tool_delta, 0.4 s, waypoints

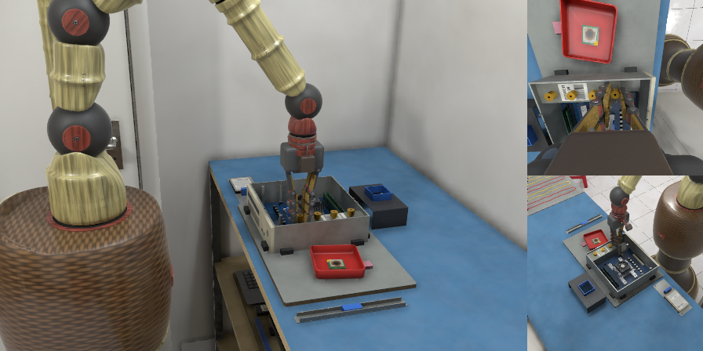R 91 594 1180, 0 100 0, -97 0 -25, 16. Camera 686, 0 39 92, 100 -1 0

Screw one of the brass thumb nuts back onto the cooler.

R500500501500500500510
